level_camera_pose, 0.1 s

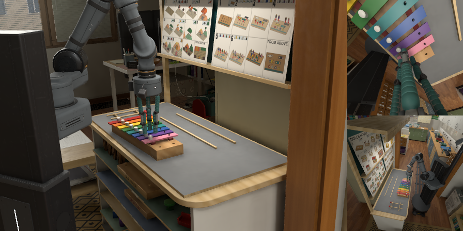R -109 484 1353, -1 100 0, 81 0 58, 29. Base. Camera 586, -1 31 95, 100 4 0
R473621588499600500581500558029 B500500500

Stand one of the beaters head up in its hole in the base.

R472620598499600502571500570029
